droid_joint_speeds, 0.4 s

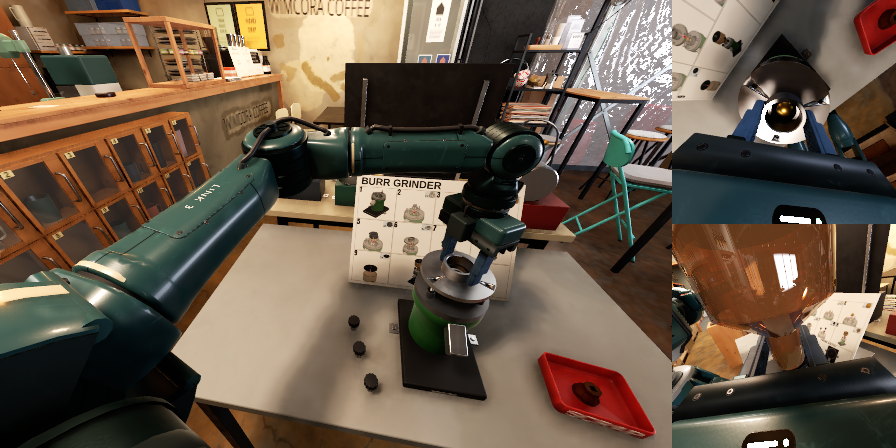R joints 93 76 -102 84 5 73 81, 478 -301 313, 17 98 1, 98 -17 0, 42. L joints 100 11 -91 78 100 -93 27, 487 -3 218, 0 0 -100, -64 -77 0, 54. Torso joints 340. Base. Head 29 35. Camera 107 42 526, 72 39 -57, 48 -88 0

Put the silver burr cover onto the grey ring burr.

[0.00, 0.00, 0.00, 0.00, 0.00, 0.00, 0.00, 0.71, -0.04, 0.00, -0.02, 0.02, -0.03, 0.03, 0.01, 0.59, 0.000, 0.000, 0.000, 0.000, 0.00, 0.00]
